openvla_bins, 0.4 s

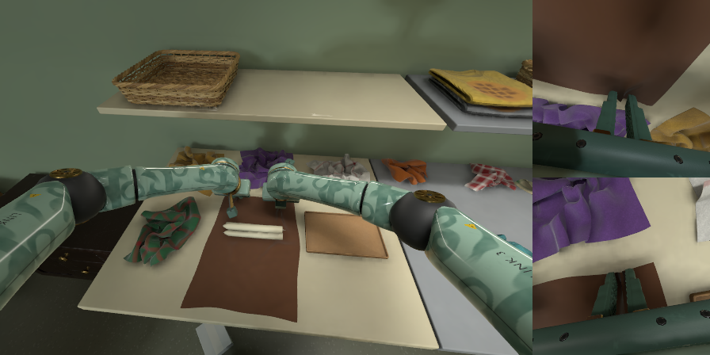R 49 78 719, 4 33 94, 100 6 -6, 14. L -101 62 735, 4 32 95, -100 -7 7, 14. Base. Head 6 46. Camera 1406, 0 -70 -72

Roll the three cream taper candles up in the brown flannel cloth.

124 128 128 127 128 128 15 132 128 128 128 128 128 15 128 128 128 128 128
